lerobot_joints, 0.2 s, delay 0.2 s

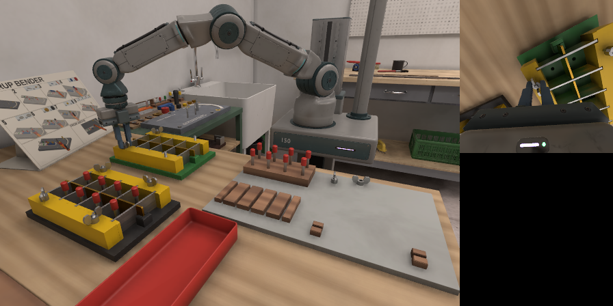R joints 37 59 -24 58 22 67 53, 509 -497 74, -1 0 -100, -93 38 1, 16. Torso joints 504. Base. Camera 1043 167 371, -81 -43 -40, -46 89 -3
{"j1.pos": 36.8, "j2.pos": 58.7, "j3.pos": -23.9, "j4.pos": 58.3, "j5.pos": 21.8, "j6.pos": 67.4, "j7.pos": 53.5, "grip.pos": 14, "t1.pos": 504.1, "forward.pos": 0.0, "left.pos": 0.0, "turn_left.pos": 0.0}

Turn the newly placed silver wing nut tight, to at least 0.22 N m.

{"j1.pos": 36.8, "j2.pos": 58.7, "j3.pos": -23.9, "j4.pos": 58.3, "j5.pos": 21.8, "j6.pos": 67.4, "j7.pos": 53.5, "grip.pos": 27, "t1.pos": 504.1, "forward.pos": 0.0, "left.pos": 0.0, "turn_left.pos": 0.0}
